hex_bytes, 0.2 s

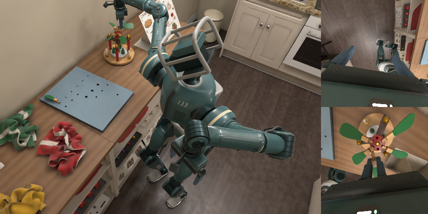R -175 966 1426, 5 100 0, -9 1 100, 13. L 142 783 373, 0 100 0, -61 0 79, 110. Base. Camera 1232, 6 78 62, 100 -8 0

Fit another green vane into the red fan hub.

79388592080E7FD953FFF800800800800800800000800800800
